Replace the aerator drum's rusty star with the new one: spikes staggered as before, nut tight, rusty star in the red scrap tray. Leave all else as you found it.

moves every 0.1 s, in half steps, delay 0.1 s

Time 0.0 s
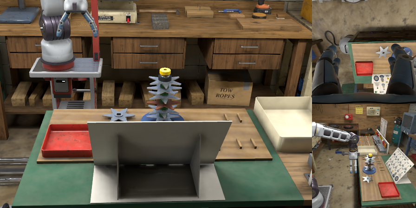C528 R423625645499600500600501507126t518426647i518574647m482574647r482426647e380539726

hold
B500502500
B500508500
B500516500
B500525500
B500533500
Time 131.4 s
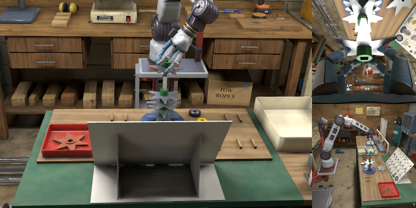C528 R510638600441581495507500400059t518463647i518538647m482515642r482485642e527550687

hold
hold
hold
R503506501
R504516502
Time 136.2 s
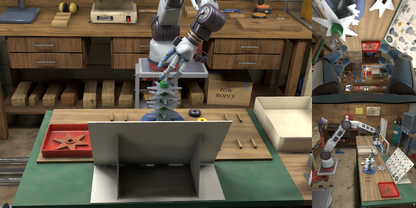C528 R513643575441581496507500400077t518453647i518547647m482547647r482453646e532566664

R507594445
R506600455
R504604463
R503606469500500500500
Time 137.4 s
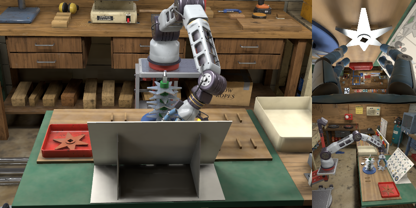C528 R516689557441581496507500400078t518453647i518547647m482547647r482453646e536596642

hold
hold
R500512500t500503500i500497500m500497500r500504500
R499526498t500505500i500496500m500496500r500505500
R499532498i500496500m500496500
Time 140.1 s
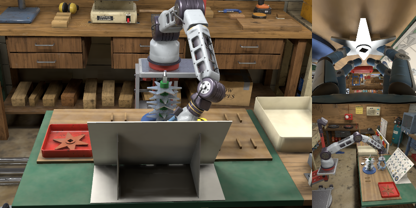C528 R516695557441581496507500400059t519462646i518537646m482514642r482486642e536598641

R500456500
R500442500
R499424503
R500410507500498500500
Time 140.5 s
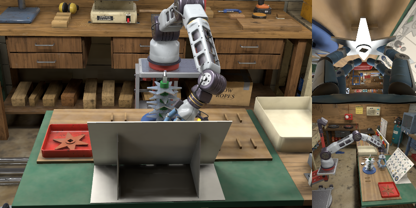C528 R516687557441581496507500400059t519462646i518537646m482514642r482486642e536594642

R498396518500494500500
R497390528500490500500
R496386534500488500500
R497388538500486500500
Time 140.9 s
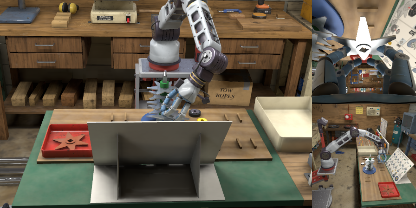C528 R515667560441581493511500401059t519462646i518537646m482514642r482486642e534582650

R495396549500480500500
R492400563500476500500
R490412579500472500500
R490428589502468499500
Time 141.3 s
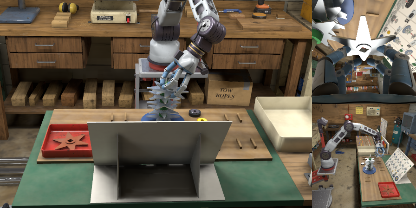C528 R514645570443581485524499403059t519462646i518537646m482514642r482486642e531564667

R488454597502466499500
R486482598500466500500
R489502584500470500500
R493510562502478499500
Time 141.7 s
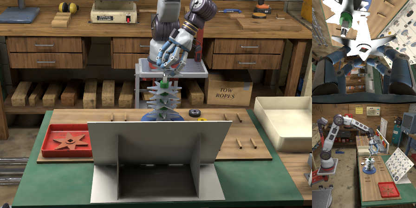C528 R511635589448581472547499412059t519462646i518537646m482514642r482486642e526548692

R496512534502488499500
R498510518500494500500
R499508506
R499502503
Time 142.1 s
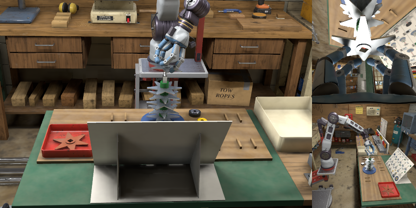C528 R510638598452581466557500418059t519462646i518537646m482514642r482486642e523544701

R500498500502500499500
hold
hold
R500510500
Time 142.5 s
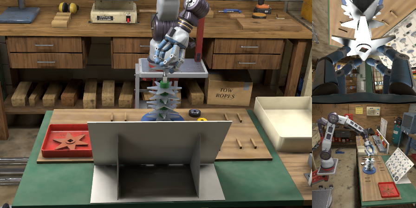C528 R510638598452581466557500418059t519462646i518537646m482514642r482486642e523544701

R500520500500502500500
R500528500
R501528502
R501530502
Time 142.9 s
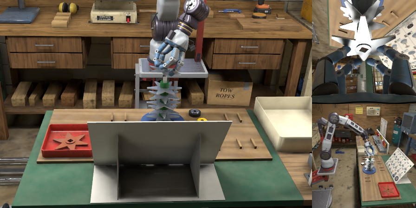C528 R510642598452581467556500417059t519462646i518537646m482514642r482486642e524545699

R501530502
R500530500
R500530500
R500522500
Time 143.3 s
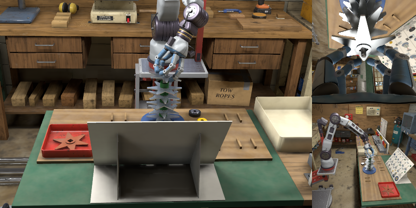C528 R510648598452581467556500417059t519462646i518537646m482514642r482486642e524546696

R500514500
R500506500
R500504500t499513498i500482497
Rt500504500i500494500
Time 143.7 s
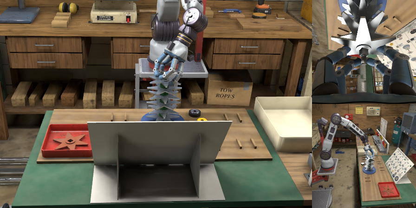C528 R510652598452581467556500417059t519462646i518537646m482514642r482486642e525547695

Rt500499500i500501500
Rm500501500r500499500
Rt500499500m500502500r500498500
Ri500500499
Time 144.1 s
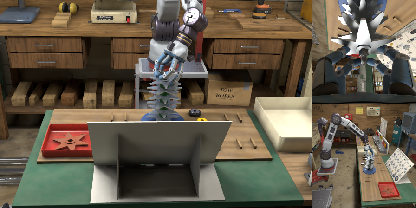C528 R510652598452581467557500417063t519460646i518540647m482514642r482486642e525547694

Rt500497500i500502500m500504501r500496501
Rt500493500i500506500m500511502r500489502
Rt500490499i500509500m500519503r500481503
Rt500495500i500506500m500521503r500479503
Rt499500500i500502500m500517502r500482502
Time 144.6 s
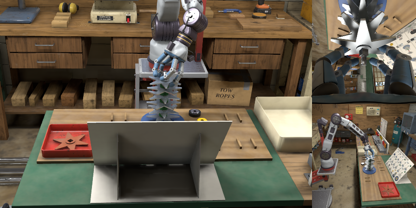C528 R510652598452581467556500417078t519452646i518546647m482529645r482472645e525547694

Rt500503500i500498500m500510501
Rt500503500i500497500m500505501
Rt500503500i500497500
Rt500503500i500497500m500502500r500498500
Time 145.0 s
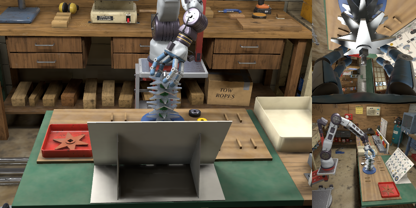C528 R510652598452581467556500417074t519454646i518545647m482542647r482458646e525547694

Rt500503500m500501500
hold
R500498500t500502500i500498500m500498500r500502500
R503482501t500505500i500495500m500495500r500505500
R508464504502498496500t500501500i500499500m500499500r500501500
R531462518508494487500t500508499i500488499m500488499r500512499
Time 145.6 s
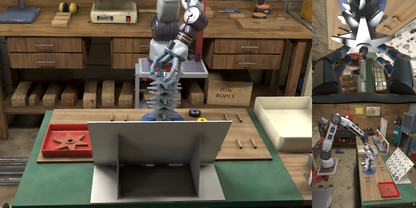C528 R511650598452581467557500418065t519459646i518541647m482540647r482460646e525547695

R556472533516488477500t500501500i500499500m500499500r500501500
R576488545523484470500t500505500i500494500m500494500r500506500
R585500551528484467500t500499501i500502501m500503501r500497501
R588520549528484467500m500502500
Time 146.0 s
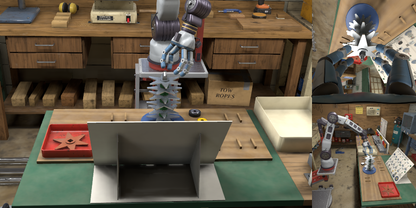C528 R523645606469591474564500423056t519463646i518536646m482535646r482465646e524544702

R582540546528484469500i500502500
R561570537522488476500
R544594526515492483500
R532610519513494487500
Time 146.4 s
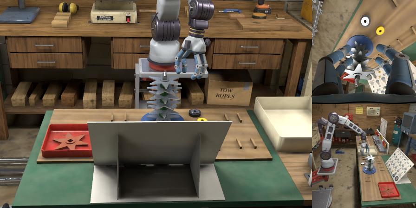C528 R539659615489599489571500430059t519462647i518537647m482538647r482462647e526545699

R528612517512494489500
R526612517511494491500
R526606517508496490500
R522586514506496491500
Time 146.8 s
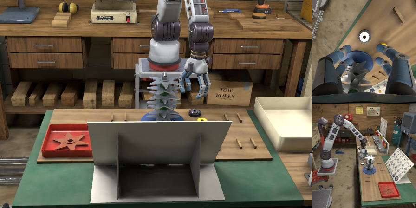C528 R545679619496600496574501432059t519462647i518538647m482538647r482462647e529550688

R514562510506496494500
R509536506
R505520504503500498500
R504508502
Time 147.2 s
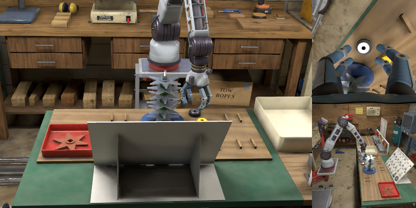C528 R548691621499600500575500434059t519462647i518538647m482538647r482462647e532555679

hold
hold
hold
R500516500t500501500i500499500r500501500
R500532500t500506499i500492499m500492499r500508499
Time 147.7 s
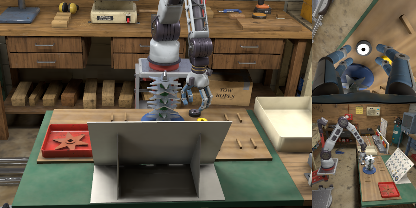C528 R548691621500600500575500434059t519462647i518538647m482538646r482462647e532556678

R498542501t500502500i500499500m500499500r500501500
R498538501t500504499i500495499m500495499r500505499
R500528500t500499500i500502500m500501500r500498500
R500516500r500499500
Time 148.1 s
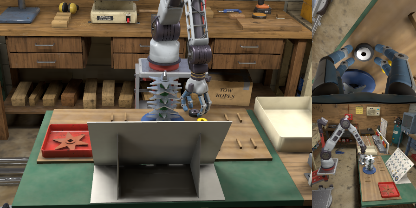C528 R548699621500600500575500434051t519466646i518533646m482534646r482467646e533559674

R500506500
R500504500m500501501
hold
Rt500503500i500497500m500497500r500503500
Rt500505500i500496500m500495500r500505500
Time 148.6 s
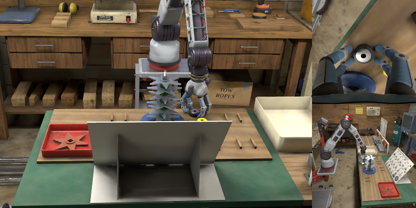C528 R548701621500600500575500434053t519465646i518535646m482535647r482465646e534560672

Ri500496500m500495500
Rt500504500i500496500m500495500r500505500
Rt500504500i500496500m500495500r500505500
Rt500504500i500496500m500496500
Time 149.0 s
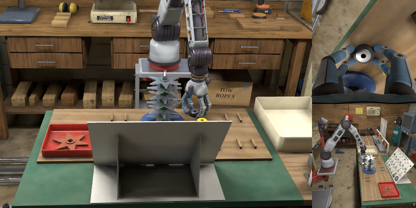C528 R548701621500600500575500434044t519471646i518531646m482529647r482471646e534560672

Ri500496500
Rt500508498i500488497m500487497r500513497
Rt500515495i500478493m500476492r500523492
Rt500516494i500478492m500476491r500523491
Rt500512496i500483495m500481494r500518494
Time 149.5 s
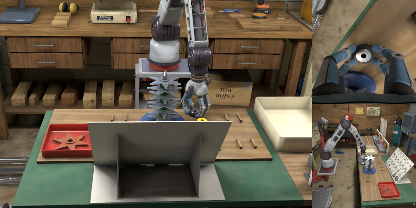C528 R548701621500600500575500434033t519475646i518525645m482525646r482475646e534560672

Rt500509498i500487497m500485496r500514496
Rt499507498i500489497m500487496r500512497
Ri500490497m500488496r500511497
Rt499506499i500491498m500490497r500510498
R500490500t500505499i500493499m500491498r500508498
R497472499
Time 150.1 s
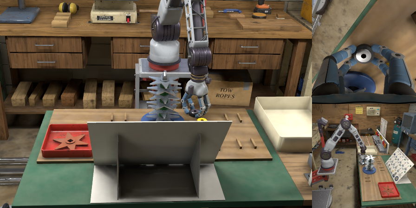C528 R548701621500600500575500434034t518475646i518525646m482525646r482475646e534560672

R492444496500498500500t500505499i500494499m500492498r500508498
R487414492500496500500t500504499i500495498m500493498r500506498
R483396489500496500500t500503499m500494498
R479392487500496500500i500496499m500495499r500505499
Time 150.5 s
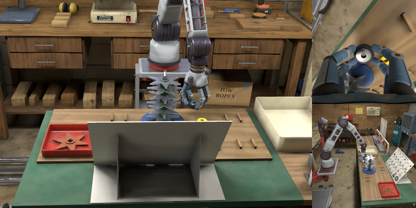C528 R546687620500600500576500435035t519474646i518526646m482525646r482475646e531555679

R479392487500496500500
R479390487500496500500t499505499i500493499m500492498r500508498
R478390486500496500500t499506498i500492498m500490497r500510497
R478392486500494500500
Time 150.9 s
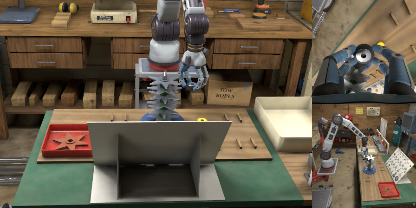C528 R542665617500600500578500437035t519474646i518526646m482525646r482475646e526548692

R468400481501492502500i500493498m500491498r500508498
R452410472501490502500t500505499
R436426461500486500500t500506499i500492498m500490498r500509498
R421440454500484500500
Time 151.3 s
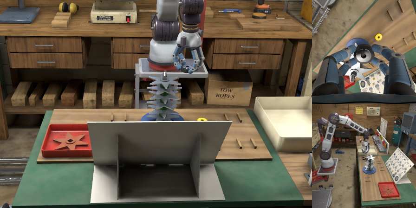C528 R532643611500600499582500443035t519475646i518526646m482525646r482475646e521545699

R415466449501482502500
R415490449501482502500
R430514460500486500500t500504499i500494499m500493498r500507499
R458530477500492500500t500503499i500495499m500494498r500506499
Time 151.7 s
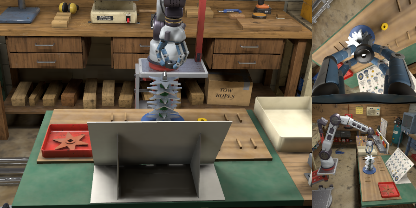C528 R517639602500600500588500453035t519475646i518526646m482525646r482475646e517547693

R483532489i500496499r500505499
R495524496t499502499i500497499m500495498
R497514499498500501500t499503499i500496499m500495499
Rt500504499i500495499m500493498r500507498
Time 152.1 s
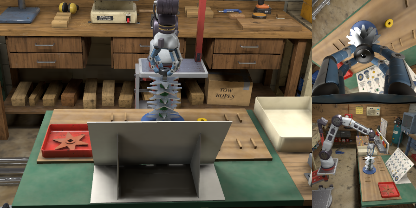C528 R513644600500600501589500455036t519474646i518526646m482526646r482475646e515549689

Rt500507498i500491498m500490497r500510497
Ri500490498m500488497r500511497
Rm500489497r500510497
hold
Ri500492498m500490498
R502502499t500505499m500491498r500509498
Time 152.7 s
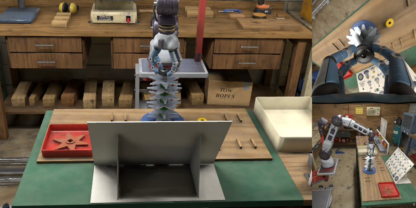C528 R513645600500600500589500455034t519475646i518526646m482525646r482475646e515549689

R502504499
R502508499
R502510499i500494499m500492498r500508498
R502510499r500507498
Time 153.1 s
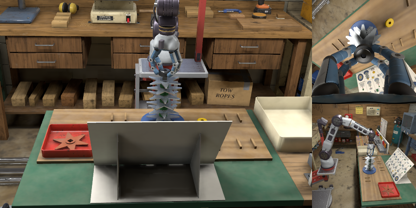C528 R513646600500600500589500455035t519475646i518526646m482525646r482475646e515549688

Rt499504499i500495499m500493498
Rr500506498
Rm500494499
Rt500503499
R498502501t500504499
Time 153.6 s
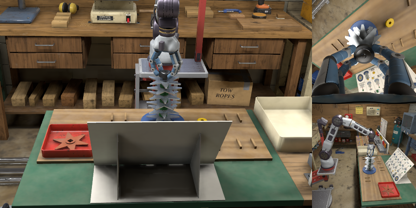C528 R513647600500600500589500455035t518474646i518526646m482525646r482475646e515549688

R497504502m500492498
R497506502t500505499i500494498r500507498
R498508501
R500510500
